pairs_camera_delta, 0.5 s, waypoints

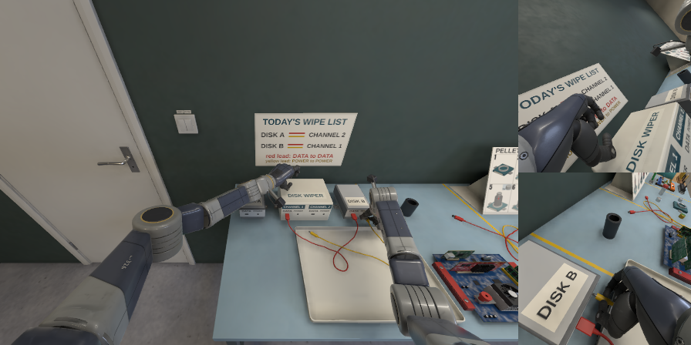R 445 199 802, -26 54 80, 96 18 20, 0, tips 19 35 107, 19 55 108, 7 45 63, -10 44 56, -22 42 51. L 144 31 795, 53 28 80, -53 85 5, 15, tips 17 -25 106, 17 -69 107, 6 -43 75, -10 -40 66, -21 -39 60. Base. Head 0 37. Camera 683, 0 -79 -61

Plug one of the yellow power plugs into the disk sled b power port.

R: position x=-1 y=-4 z=+5 rotation rx=-2.2 ry=+1.5 rz=+1.4 grip=+1 thumb thumb_x=+2 thumb_y=+17 thumb_z=-10 index index_x=+4 index_y=-17 index_z=-13 middle middle_x=+0 middle_y=+0 middle_z=+0 ring ring_x=+0 ring_y=+0 ring_z=+0 little little_x=+1 little_y=-1 little_z=+0 | L: position x=+0 y=+0 z=+0 grip=+1 thumb thumb_x=+0 thumb_y=+0 thumb_z=+0 index index_x=+0 index_y=+0 index_z=+0 middle middle_x=+0 middle_y=+0 middle_z=+0 ring ring_x=+0 ring_y=+0 ring_z=+1 little little_x=+1 little_y=+0 little_z=+0 | base forward=+0 left=+0 turn_left=+0.0
